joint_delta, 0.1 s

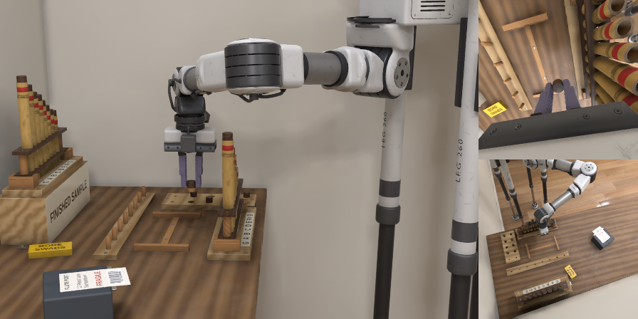R joints -34 97 99 124 90 79 19, 594 -185 883, 1 -1 -100, -94 33 -1, 21. Torso joints 657. Base. Camera 898 1299 1308, -26 -93 -24, -96 27 -1

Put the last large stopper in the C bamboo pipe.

R518530447529448525454497
